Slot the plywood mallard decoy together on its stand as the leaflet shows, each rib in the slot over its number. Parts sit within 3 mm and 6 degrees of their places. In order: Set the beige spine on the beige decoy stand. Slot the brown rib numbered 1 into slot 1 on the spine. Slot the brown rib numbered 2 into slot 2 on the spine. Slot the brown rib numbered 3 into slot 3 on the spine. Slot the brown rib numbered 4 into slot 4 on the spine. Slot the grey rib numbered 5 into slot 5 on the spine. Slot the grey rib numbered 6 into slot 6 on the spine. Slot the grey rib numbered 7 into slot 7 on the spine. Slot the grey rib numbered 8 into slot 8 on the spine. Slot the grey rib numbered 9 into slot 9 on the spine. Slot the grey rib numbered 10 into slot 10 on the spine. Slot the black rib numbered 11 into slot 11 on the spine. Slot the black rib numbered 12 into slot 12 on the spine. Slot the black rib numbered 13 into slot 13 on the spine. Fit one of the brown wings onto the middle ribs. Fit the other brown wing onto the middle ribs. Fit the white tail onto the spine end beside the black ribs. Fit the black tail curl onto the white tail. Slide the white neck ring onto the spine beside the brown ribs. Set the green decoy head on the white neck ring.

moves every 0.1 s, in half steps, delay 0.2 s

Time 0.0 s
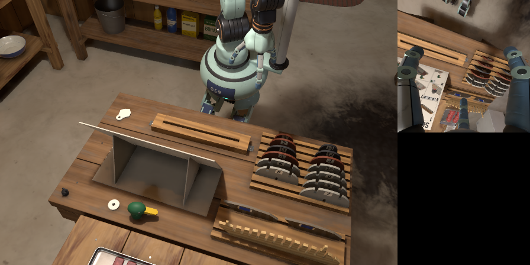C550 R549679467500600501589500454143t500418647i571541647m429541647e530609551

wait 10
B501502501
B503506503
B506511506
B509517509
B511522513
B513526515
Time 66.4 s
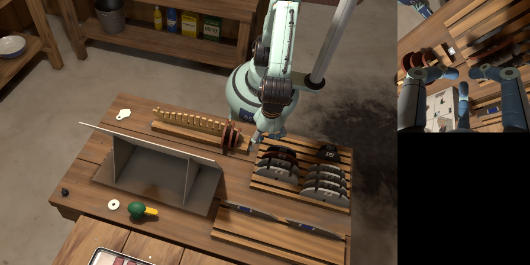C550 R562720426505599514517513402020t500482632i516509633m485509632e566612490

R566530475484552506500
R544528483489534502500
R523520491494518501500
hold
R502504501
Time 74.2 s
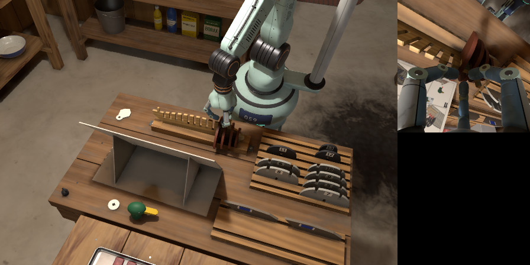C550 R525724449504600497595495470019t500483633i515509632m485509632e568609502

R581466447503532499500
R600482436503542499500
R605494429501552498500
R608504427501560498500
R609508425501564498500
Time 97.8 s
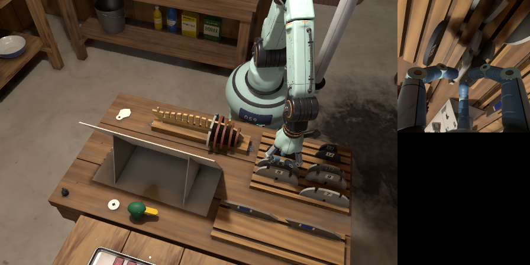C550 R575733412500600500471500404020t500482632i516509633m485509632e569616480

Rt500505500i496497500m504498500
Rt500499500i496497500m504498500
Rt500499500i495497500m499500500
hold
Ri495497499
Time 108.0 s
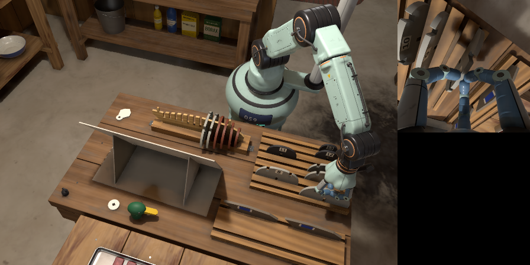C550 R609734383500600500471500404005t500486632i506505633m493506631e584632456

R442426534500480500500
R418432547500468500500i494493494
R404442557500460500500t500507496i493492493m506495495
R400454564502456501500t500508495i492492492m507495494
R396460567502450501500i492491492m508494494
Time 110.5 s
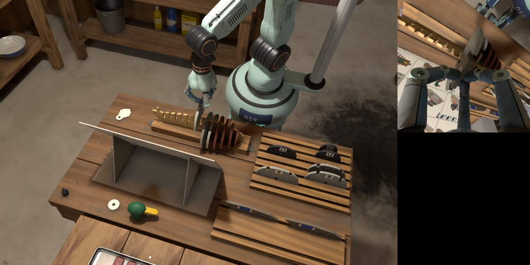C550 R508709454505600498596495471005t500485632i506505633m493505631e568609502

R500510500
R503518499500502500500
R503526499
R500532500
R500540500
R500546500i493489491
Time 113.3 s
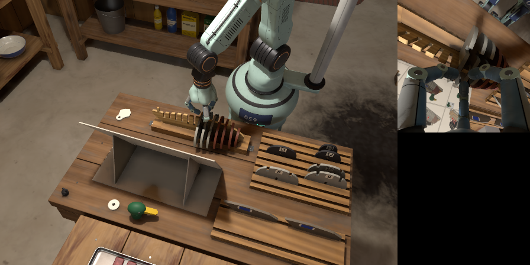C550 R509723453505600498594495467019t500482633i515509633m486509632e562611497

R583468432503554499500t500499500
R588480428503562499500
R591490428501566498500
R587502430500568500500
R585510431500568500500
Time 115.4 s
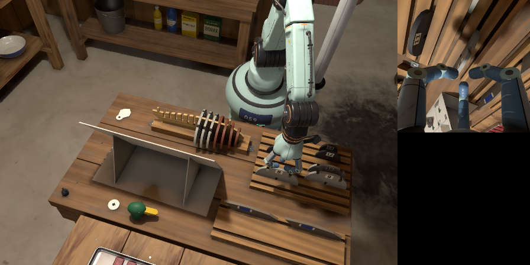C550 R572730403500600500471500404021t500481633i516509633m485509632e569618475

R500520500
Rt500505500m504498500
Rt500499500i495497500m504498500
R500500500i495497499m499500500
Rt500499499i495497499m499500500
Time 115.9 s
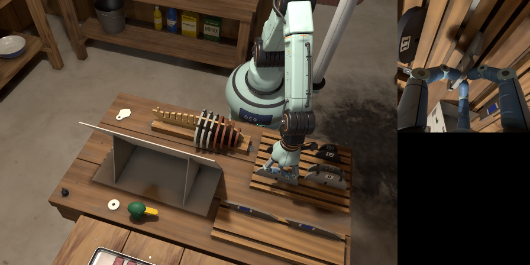C550 R573737403500600500471500404013t500486633i512507633m488507633e569620471

Ri495497499
Ri495497500
Rt500503499i497497497m504498498
Rt500507496i494495493m508495494
Rt500509494i491494490m511494492
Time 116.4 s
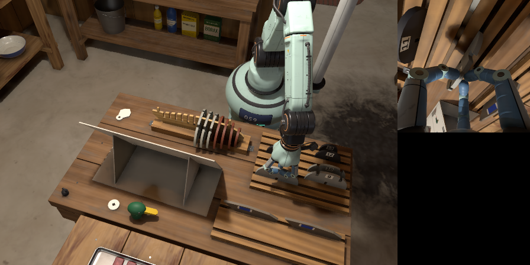C550 R573737403500600500471500404010t500483633i506505634m488507633e569620471

Rt500508495i492493491m508495494
R500496500t500508496i491493492m508495495
R500480500t500505498i495494495m505497497
R499462502
R487444509500492500500i494494495
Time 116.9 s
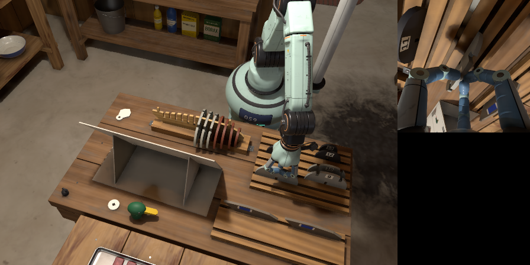C550 R573737403500600500471500404005t500485632i505505632m492505630e569620471

R470432517501480498500
R447426530501468498500
R431424541500458500500t500506497i493494494m505496496
R418428550500450500500t500507496i492493493m506495495
R415438555500444500500t500508496i491493492m507495494
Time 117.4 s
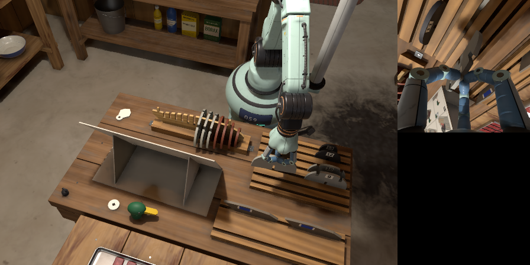C550 R566722407501600500485500401005t500485632i505505632m492505631e567615482

R410448559500440500500
R410456563500438500500
R408464567500436500500
R408472570500436500500
R409480572500436500500
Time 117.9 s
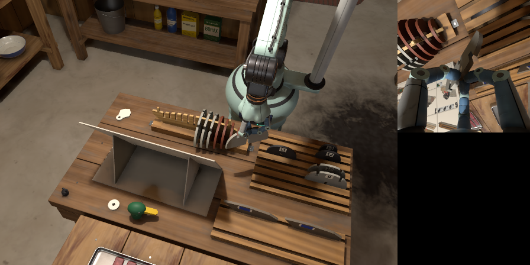C550 R543705422503600498537497407005t500486632i505505632m492506631e567610499

R407488576499436502500
R408500577499442502500
R410510578499448502500
R418524573501454503500
R426536567501462503500
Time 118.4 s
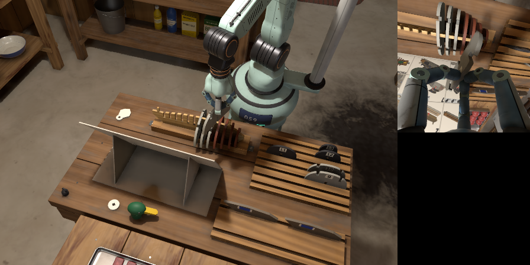C550 R518701441505600498582494443005t500486632i505505632m492506631e569609504

R451540547502476501500
R474536526502486501500
R489522510
hold
R500502500
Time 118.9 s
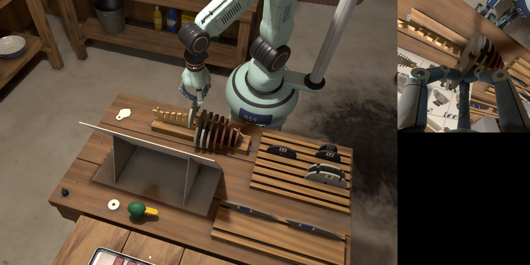C550 R503709456506600498595494470005t500486632i505505632m492506631e565610500

hold
R500502500
R502508501502498501500
R502518501
R503526499502498501500
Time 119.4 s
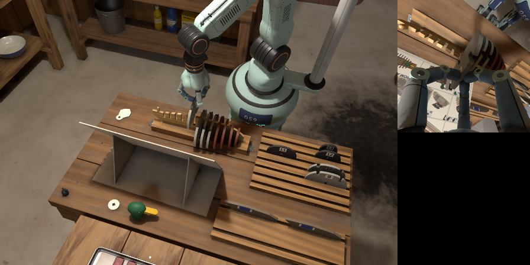C550 R502710456505600499595495471005t500486632i505505632m492506631e564610500

R502532501
R500540500
R500546500
R500548500t500508495i491492491
R500544500
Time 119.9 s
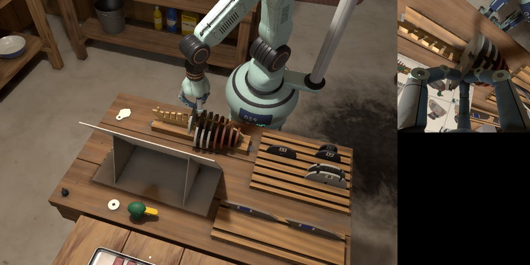C550 R502719456505600500596495472005t500486632i505505632m492506631e562611498

R500534500
R502524501
R502514501
hold
hold
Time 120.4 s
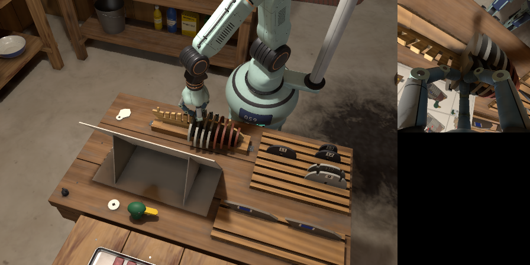C550 R502728456505600500596495472005t500486632i505505632m492506631e557612494

hold
Rt500504498i495496496m504497497
Rt500500499i499500500m501500500
Rt500498500i502501500m498501500
Rt500496500i504502500m496502500
Rt500496500i504502500m496502500
Ri504502500m496502500
Rt500501500i506503500m497501501
Ri506501500m497501501
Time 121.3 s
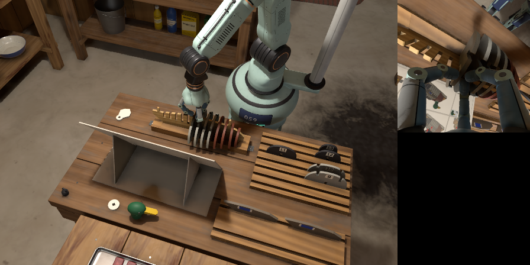C550 R502729456505600500596496472012t500482632i508507633m489507631e557612494

R500490500
R500472500
R512460493m499500501
R531460484500502500500
R557468470500510500500t500499501m499500501
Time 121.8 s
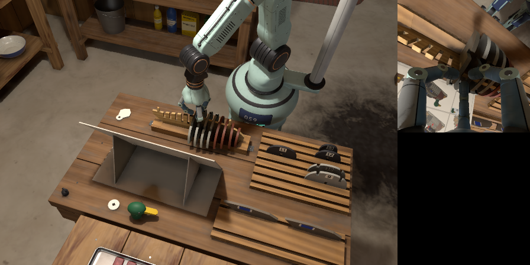C550 R502726456505600500596496472019t500483632i515509633m486509632e558612495

R583478456500522500500t500499500m499500500
R600486447500532500500
R609494444500540500500
R608500446501546498500
R609504444501552498500
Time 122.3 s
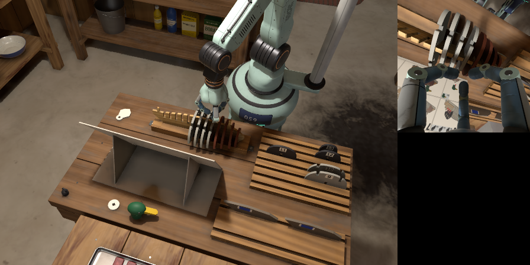C550 R520718447503600500591497458020t500482632i515509633m485509633e568609502

R610506442501556498500
R612508443498558499500
R610510442498558499500
R610510442499560497500
R609510444499560497500
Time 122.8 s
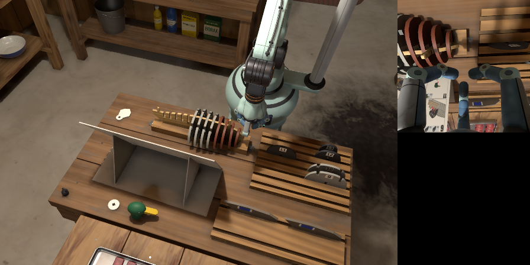C550 R550719432501600500560499420020t500482632i515509633m484509633e568609503

R610512442499558497500
R610512442498556499500
R610512442498554499500
R609512444499548497500
R610512442499544497500
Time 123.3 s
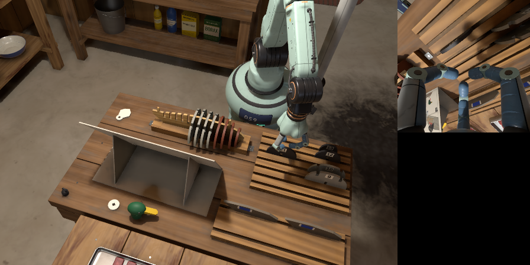C550 R580721417500600500510500400020t500482632i515509633m484509633e569612490

R606514445498536499500
R598516451498526499500
R574520462499516497500
R547524475
R522520488
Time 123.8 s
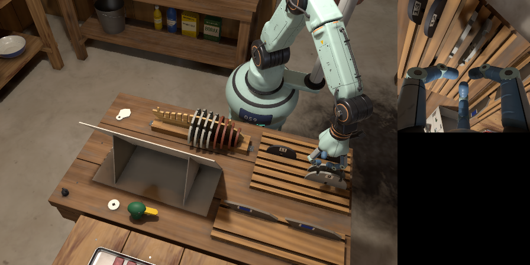C550 R608724403499600500474500404020t500482632i515509633m484509633e579619473

R508510495
hold
R500500500500500500500
hold
hold
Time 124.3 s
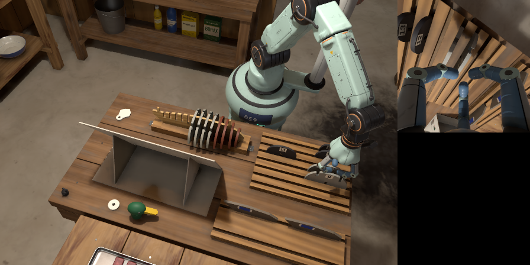C550 R614728400500600500471500404020t500482632i515509633m484509633e583623468

R498520499
R497540501
R497546501
R500538500t500505500i495497500m504498500
R500520500
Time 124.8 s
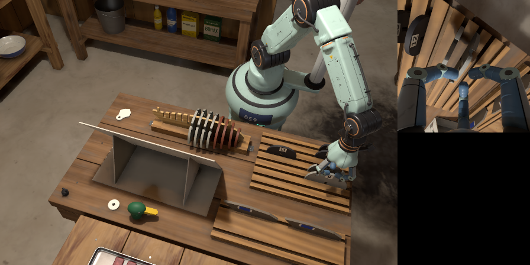C550 R614734400500600500471500404020t500482632i515509633m484509633e583624467

R500506500t500505500i495497500m504498500
Rt500499500i495497499m505497500
Ri495497499m500499500
Ri495496499
Ri495497499m498501499
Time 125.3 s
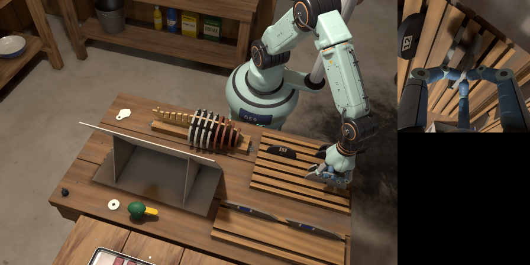C550 R614737400500600500471500404011t500485633i510506633m489507633e584625464

Rt500502499i498498498m503499498
Rt500505497i495496495m508496496
Rt500508495i493494492m511494493
Rt500508495i492493491
Rt500508496i491493492m508494494
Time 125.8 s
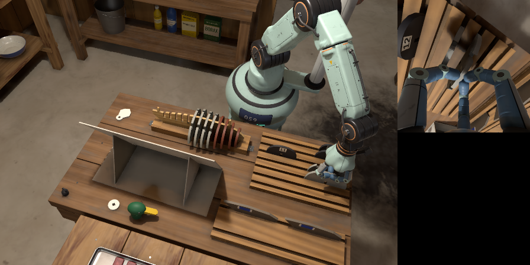C550 R614738400500600500471500404006t500485632i506505632m492505631e584625464

R500496500
R500480500t500506498i495494495m505496497
R497464501
R485454505
R466450509
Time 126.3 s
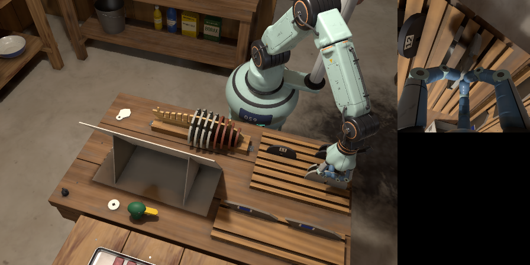C550 R614735399500600500471500404005t500485632i506505632m493505631e584625465

R438446515t500506496i493493493m506495495
R415442522t500507496
R401442532500498500500i492492492m507495494
R396446536502492501500t500508495m508494493
R392450540502480501500
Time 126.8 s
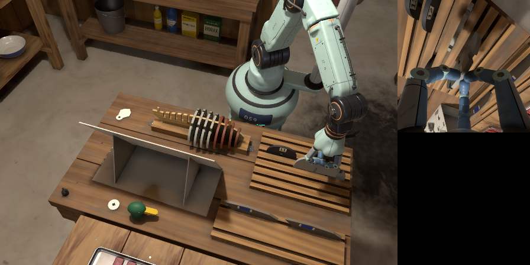C550 R599720403501600499471500404005t500485632i506505632m493505631e576618475

R390454542502468501500
R393460545500458500500
R393464548499452502500
R394468551501448503500
R393472553502442501500
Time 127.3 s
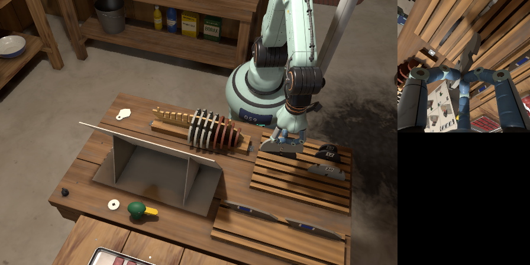C550 R570708415502600499498499400005t500485632i506505632m493505631e568611494

R391478556500440500500
R390484558499438502500
R390488561499438502500
R392492562499438502500
R395500564499440502500
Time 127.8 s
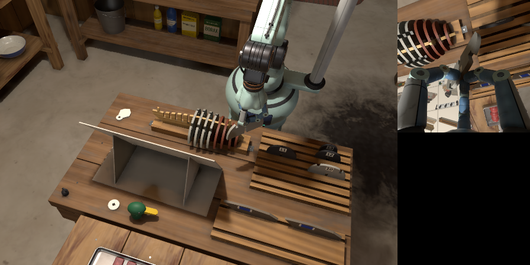C550 R541701430504600498550497414005t500485632i506505632m493505631e569609505

R393506567501442503500
R395512568501446503500
R399518566499452502500
R408526562499460502500
R419532557501468503500
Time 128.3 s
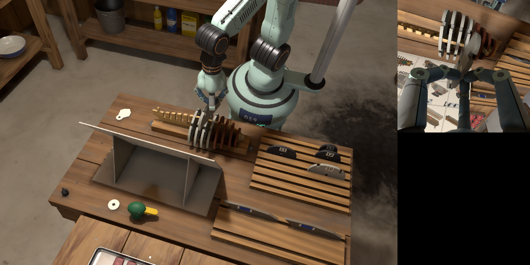C550 R512702447505600498587494451005t500485632i506505632m493505631e569609504

R442532539501480503500
R467528522502490501500
R487518509
R496506502501498503500
hold
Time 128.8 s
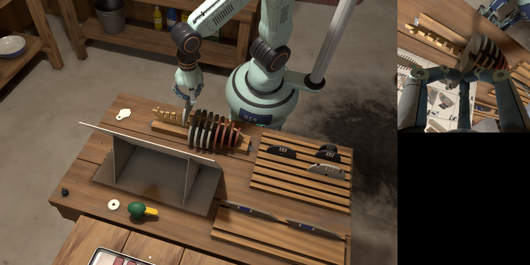C550 R497710458506600498595494470005t500485632i506505632m494505631e562611498

hold
R500510500500502500500i492491492
R502520501
R502526501
R500532500
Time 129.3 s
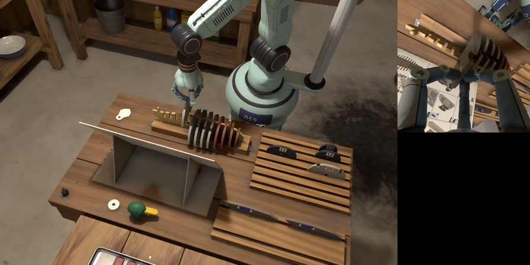C550 R497711458505600498595495470005t500485632i506505632m494505631e561611498

R500540500
R500546500
R500546500
R500542500
R502534501
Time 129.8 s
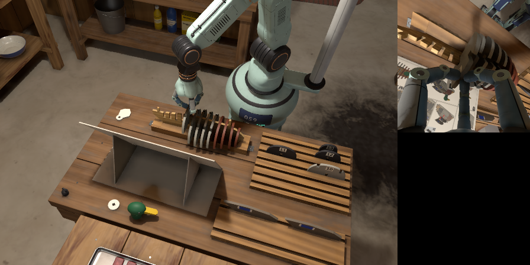C550 R497722458505600498595495470005t500485632i506505632m494505631e557612496

R501528498i493490494m507494494
R501514498
hold
hold
R500500500
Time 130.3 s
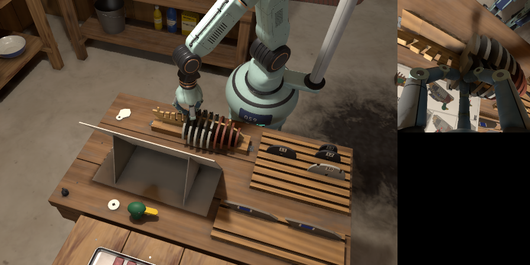C550 R497729458505600498595495470005t500485632i506504632m494505631e553613493

hold
Rt500504498i497495497m504497497
Rt500499500i499500500m501500500
Rt500498500i502501500m498501500
Rt500496500i504502500m496502500
Rt500495500i508504499m493503500
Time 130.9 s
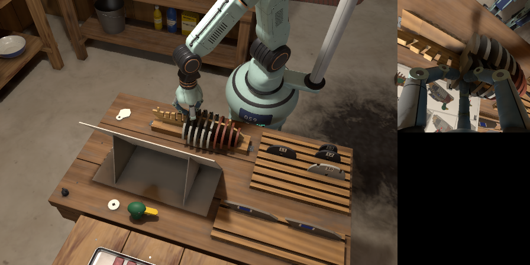C550 R497729458505600498595495470006t500484633i506505633m493505632e553613493

Rt500497500
Rt500502500m495502501
hold
R500490500
R500472500i501500500
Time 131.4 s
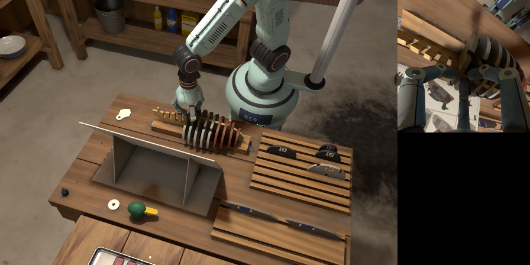C550 R497729458505600498595495470019t500481633i514509632m486508632e554613493

R513460494500506500500
R536460485500512500500
R562466473500520500500i501500500
R591474461501528498500
R608482453503536499500
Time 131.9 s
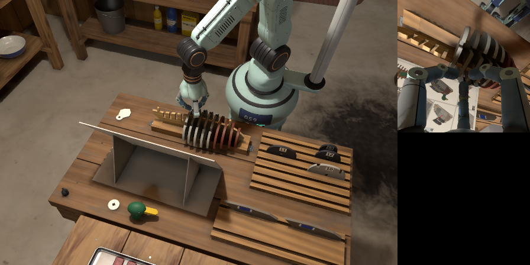C550 R502721455504600498593495464019t500482633i515509632m485509632e559611496

R614488452503544499500
R615492450501548498500
R618496449501552498500
R618500449501554498500
R618504449501556498500
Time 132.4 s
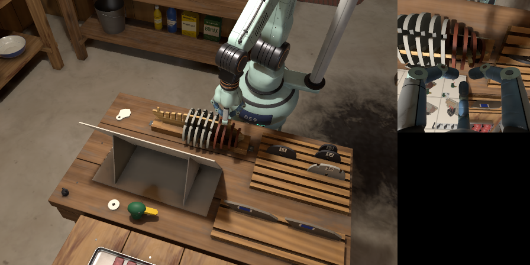C550 R532716443503600499573498432020t500482633i516509632m485509632e570609505

R618504449499558497500
R618506449499558497500
R617508451501556498500
R615510450501554498500
R618514449499552497500
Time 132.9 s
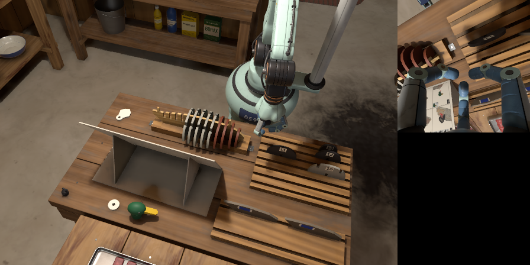C550 R563717430501600500528500404020t500482633i516509632m485509632e568609505

R618516449499548497500
R618518449499544497500
R618520449498538499500
R613524453500530500500
R603528457499520497500
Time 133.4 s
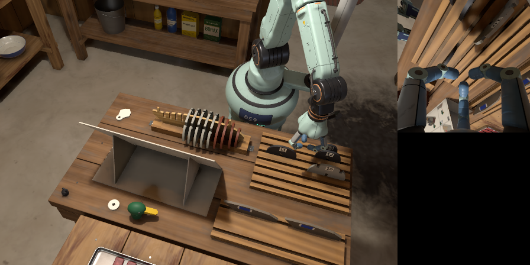C550 R595721417500600500483500401020t500482633i516509632m485509632e571612489

R580532463499510497500
R550530477
R526524488
hold
hold
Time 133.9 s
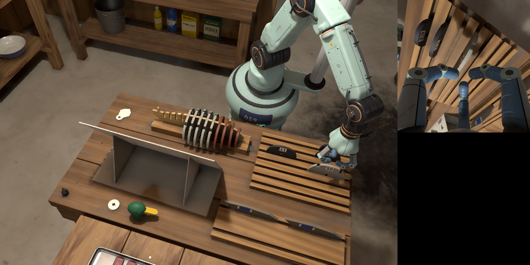C550 R616728408499600501471501404020t500482633i516509632m485509632e582619474

hold
R500522500
R500542500498500499500
R500544500
R500534500t500505500i496498500m504498500
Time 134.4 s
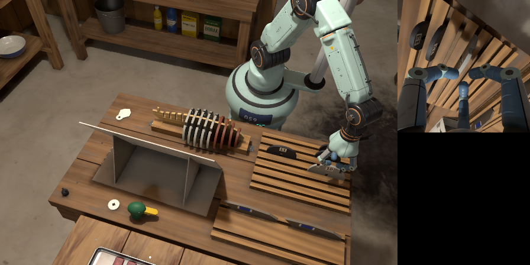C550 R617732408500600500471500404020t500482633i516509632m485509632e583620472

R500520500
Rt500505500i496498500m504498500
Rt500500499i500499500m500499500
Rt500502498i497497497m503497497
Rt500505496i493495494m507495494
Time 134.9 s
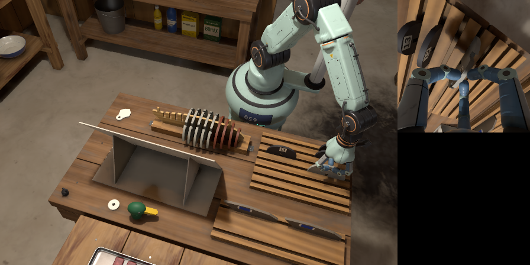C550 R617738408500600500471500404012t500486633i512508633m488508633e584623469

Rt500508495i490494493m510494493
Ri493495495m507495495
Rt500509495i496495497m505494497
Ri496494497
Rm504493496
Rt500509494
hold
